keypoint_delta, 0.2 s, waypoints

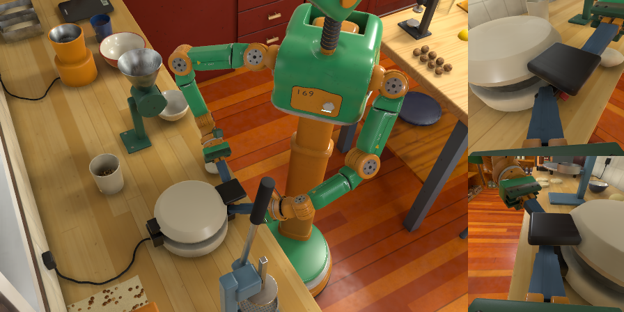R -12 1130 800, 34 40 -85, -93 1 -37, 0. L -2 1149 738, -82 50 29, 34 1 94, 0. Camera 1202, 0 77 63, 100 0 0

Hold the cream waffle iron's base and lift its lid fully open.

R499486500501498500501498499 L499507500505507503502507495
